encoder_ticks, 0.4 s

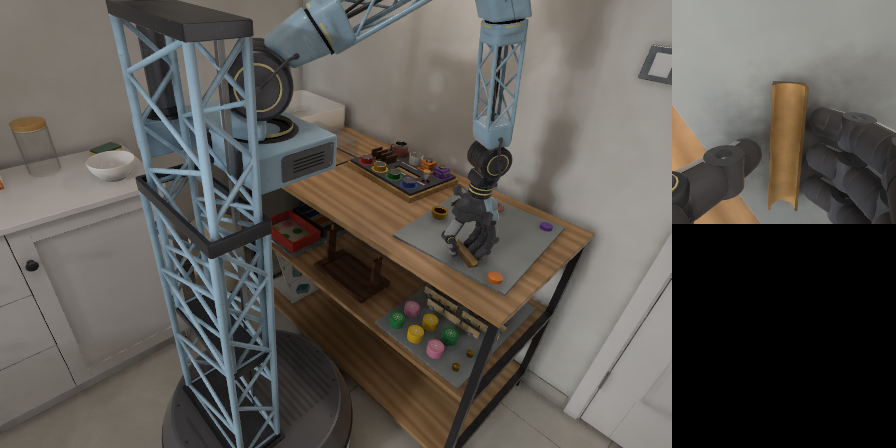R joints 35 53 1 117 -3 9 -4, 515 -307 816, 1 0 -100, 89 -46 1, 35, tips 0 -30 176, 30 28 178, 0 28 178, -30 28 178. Torso joints 636. Base. Camera -413 -721 1499, 59 59 -55, 73 -68 5
2446,2654,2059,3379,2009,2155,2007,35,0,-30,176,30,28,178,0,28,178,-30,28,178,636,0,0,2048

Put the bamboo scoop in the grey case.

2446,2654,2059,3379,2009,2155,2007,25,0,-25,176,30,22,178,0,23,178,-30,24,178,636,0,0,2048
